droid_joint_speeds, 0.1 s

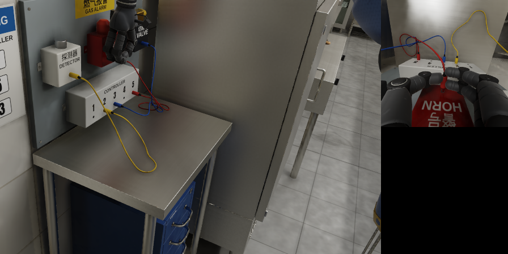R joints 21 126 -69 90 -44 32 48, 223 -1044 255, 3 -4 -100, 88 48 1, 3, tips 0 -14 159, 15 10 160, -15 13 161. Torso joints 777. Base. Camera 818 -37 701, -60 -63 -50, -77 62 13

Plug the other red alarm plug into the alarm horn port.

[-0.04, -0.04, 0.04, -0.08, -0.02, 0.03, -0.02, 1.00, 0.000, 0.000, 0.000, 0.000, 0.000, 0.000, 0.000, 0.000, 0.000, 0.000, 0.000, 0.000, 0.00]
